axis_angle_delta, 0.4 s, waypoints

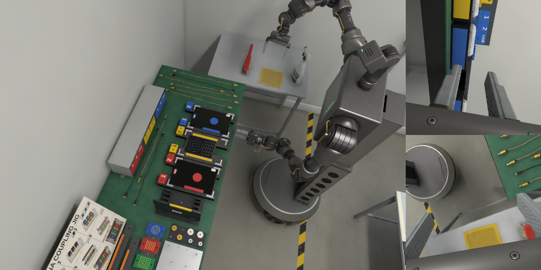R 480 -294 363, 0 34 -94, 100 0 0, 110. L 502 105 36, 100 8 -1, 2 -11 99, 32. Base. Camera 402 1024 1475, 17 -48 -86, -91 -41 5

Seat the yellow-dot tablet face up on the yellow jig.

right position: 0.0 0.1 0.0; rotation: -1.00 0.02 -0.07 0.1
left position: -2.2 14.9 1.7; rotation: 0.99 0.15 -0.01 21.4
base: 0.0 0.0 0.0
